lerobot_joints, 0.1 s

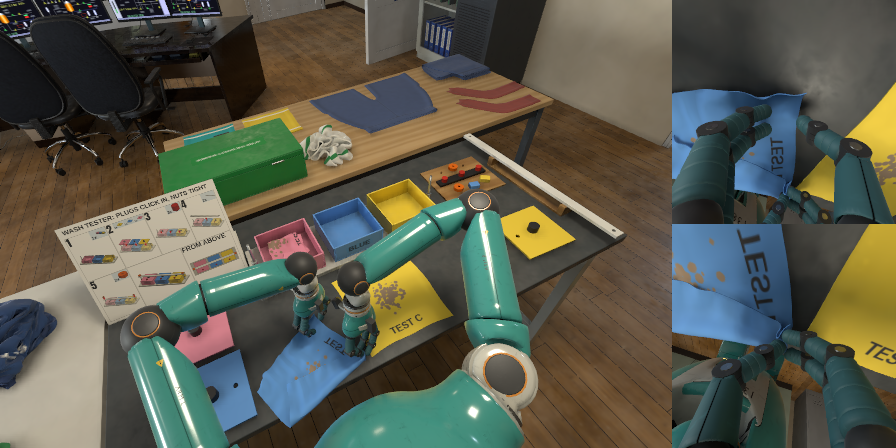R joints 134 64 -90 132 116 -72 157, 321 -80 32, -22 7 -97, 37 -92 -15, 0, tips 0 -7 144, 12 6 145, -12 7 146. L joints 135 45 -90 105 -74 79 22, 445 -5 33, 0 0 -100, 43 -90 0, 27, tips 0 22 145, 12 -21 146, -12 -21 147. Torso joints 336. Base. Camera -13 68 850, 66 -24 -71, -42 -90 -9
{"right_j1.pos": 133.6, "right_j2.pos": 63.8, "right_j3.pos": -90.3, "right_j4.pos": 131.6, "right_j5.pos": 115.9, "right_j6.pos": -71.7, "right_j7.pos": 157.4, "right_grip.pos": 0, "right_thumb_x.pos": 0.0, "right_thumb_y.pos": -6.6, "right_thumb_z.pos": 143.6, "right_index_x.pos": 11.5, "right_index_y.pos": 6.2, "right_index_z.pos": 145.0, "right_middle_x.pos": -11.5, "right_middle_y.pos": 7.4, "right_middle_z.pos": 145.6, "left_j1.pos": 134.7, "left_j2.pos": 44.6, "left_j3.pos": -89.7, "left_j4.pos": 105.2, "left_j5.pos": -74.0, "left_j6.pos": 78.5, "left_j7.pos": 22.1, "left_grip.pos": 21, "left_thumb_x.pos": 0.0, "left_thumb_y.pos": 22.4, "left_thumb_z.pos": 145.5, "left_index_x.pos": 11.5, "left_index_y.pos": -21.4, "left_index_z.pos": 146.4, "left_middle_x.pos": -11.5, "left_middle_y.pos": -21.3, "left_middle_z.pos": 146.7, "t1.pos": 335.9, "forward.pos": 0.0, "left.pos": 0.0, "turn_left.pos": 0.0}

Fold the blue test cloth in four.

{"right_j1.pos": 133.6, "right_j2.pos": 63.8, "right_j3.pos": -90.3, "right_j4.pos": 131.6, "right_j5.pos": 115.9, "right_j6.pos": -71.7, "right_j7.pos": 157.4, "right_grip.pos": 0, "right_thumb_x.pos": 0.0, "right_thumb_y.pos": -0.3, "right_thumb_z.pos": 140.6, "right_index_x.pos": 11.5, "right_index_y.pos": 1.5, "right_index_z.pos": 142.8, "right_middle_x.pos": -11.5, "right_middle_y.pos": 1.5, "right_middle_z.pos": 143.2, "left_j1.pos": 133.9, "left_j2.pos": 44.2, "left_j3.pos": -90.2, "left_j4.pos": 105.6, "left_j5.pos": -75.0, "left_j6.pos": 77.7, "left_j7.pos": 22.7, "left_grip.pos": 21, "left_thumb_x.pos": 0.0, "left_thumb_y.pos": 22.3, "left_thumb_z.pos": 145.5, "left_index_x.pos": 11.5, "left_index_y.pos": -21.8, "left_index_z.pos": 146.2, "left_middle_x.pos": -11.5, "left_middle_y.pos": -22.0, "left_middle_z.pos": 146.3, "t1.pos": 335.9, "forward.pos": 0.3, "left.pos": 0.0, "turn_left.pos": 0.0}
